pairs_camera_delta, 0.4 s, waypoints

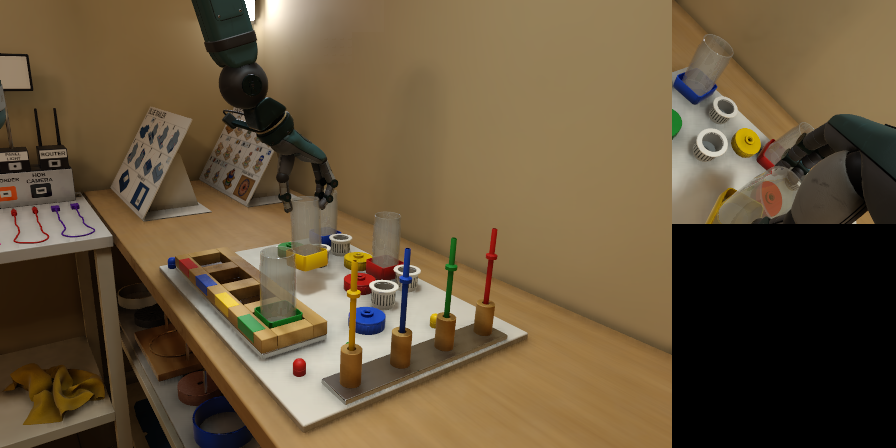R -57 -39 937, 0 96 28, 84 -15 52, 46, tips 15 16 125, 21 76 126, 4 77 126. Base. Camera 418, 2 -95 -30

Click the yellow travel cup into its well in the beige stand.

position x=-81 y=+26 z=-106 rotation rx=+1.0 ry=+8.7 rz=+3.9 grip=-15 thumb thumb_x=+0 thumb_y=+5 thumb_z=+0 index index_x=+0 index_y=-2 index_z=+0 middle middle_x=+0 middle_y=-2 middle_z=-1 | base forward=+0 left=+0 turn_left=+0.0
